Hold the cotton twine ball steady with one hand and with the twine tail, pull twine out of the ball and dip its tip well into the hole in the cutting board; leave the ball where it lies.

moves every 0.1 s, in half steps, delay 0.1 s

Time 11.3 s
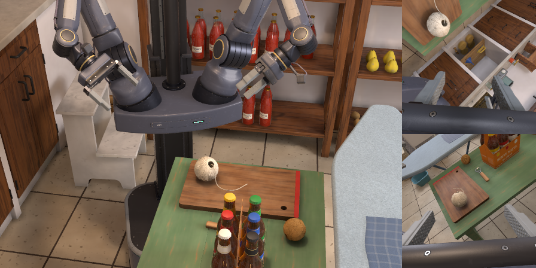C535 R449705580571558460439524425110e399633671 L532704582428564475454428448073e562631664

R571550498502504516500 L505554474469544457500
R569552500502504516500 L504556476469548457493
R568554498500504514500 L504560476472550457500
R566556500500504514500 L502560474476552458493
R566556500500504514500 L505562474481554459500
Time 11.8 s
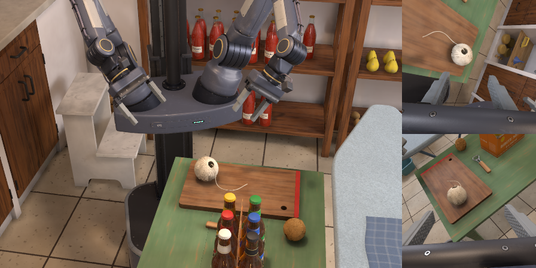C535 R466717580562567459434516427110e399631659 L533718575445582482418443491060e563633655

R565556498502504513500 L505562474482556461493
R564558500503502514500 L504564476486556462500
R565560501503502514500 L504568476489560462494
R564558500500504514500 L506568476492560465500
R562558501502504513500e584516409 L505568477493562466493
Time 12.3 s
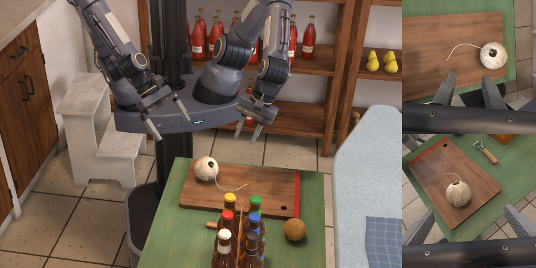C535 R485735579550576458430508429110e414631626 L534737567473596492415480549040e562639635

R562558501502502513500 L505568477498562468500
R559556501502502513500 L505566477502560469497
R548548502502502510500 L504554482502550474500
R533532501500502508500 L501538487501536482500
R517516502 L500518494500518489500
